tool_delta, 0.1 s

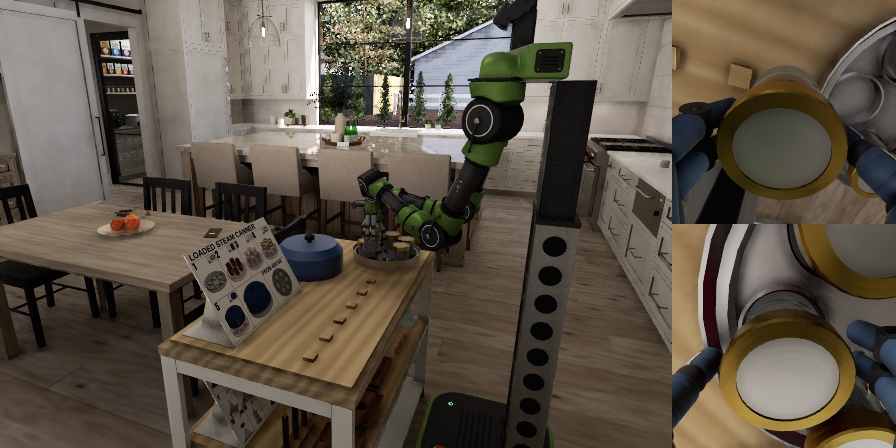R 165 637 1845, 3 100 -4, 62 -4 -78, 84, tips 0 -51 145, 12 50 146, -12 50 147. L 140 530 1595, 0 100 -2, 21 2 98, 57, tips 0 38 145, 12 -36 146, -12 -37 146. Base. Camera 1516, 0 29 96, 100 0 0

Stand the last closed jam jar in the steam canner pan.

R502502481500500500501t500500500i500500500m500500500 L498507501500500500485t500471493i500526493m500526494 B500500500
